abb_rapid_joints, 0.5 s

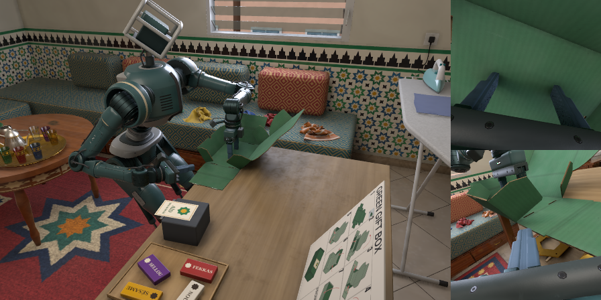R joints -43 17 19 133 -75 55 -82, 289 -178 13, 61 79 -10, 79 -61 1, 0. L joints 74 17 -80 102 76 -98 87, 401 6 15, 1 0 -100, -8 100 0, 80. Torso joints 289. Base. Camera 892 -1221 725, -35 81 -47, 92 39 -2
T_ROB_R: MoveAbsJ [-42.8,16.5,18.8,132.8,-74.6,54.8,-82.5], vmax, fine, tool0;
T_ROB_R: g_MoveTo 0.0;
T_ROB_L: MoveAbsJ [74.3,16.6,-80.2,101.5,75.6,-98.0,87.4], vmax, fine, tool0;
T_ROB_L: g_MoveTo 79.9;
Set_torso [289.2];
Set_base [0.0,0.0,0.0];

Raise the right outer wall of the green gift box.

T_ROB_R: MoveAbsJ [-43.3,7.5,16.2,125.4,-69.9,55.3,-96.7], vmax, fine, tool0;
T_ROB_L: MoveAbsJ [73.5,16.5,-81.1,101.1,74.9,-97.4,87.5], vmax, fine, tool0;
Set_base [0.0,-0.1,0.0];
